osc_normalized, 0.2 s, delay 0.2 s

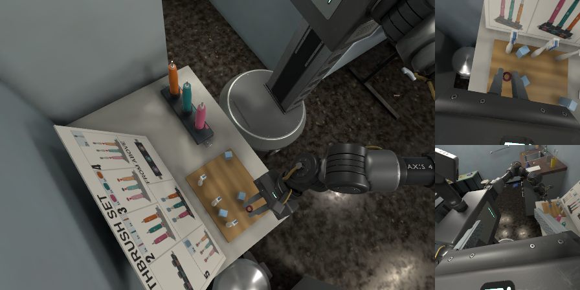R 350 -138 1288, -28 89 -35, 96 29 -5, 110. L 572 454 830, 57 2 -82, 4 -100 0, 19. Base. Camera 754 425 1500, -27 -24 -93, -87 49 12

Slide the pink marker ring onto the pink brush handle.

[0.000, 0.000, 0.000, 0.000, 0.000, 0.000, -1.00, 0.000, 0.000, 0.000, 0.000, 0.000, 0.000, 1.00, 0.000, 0.000, 0.000]
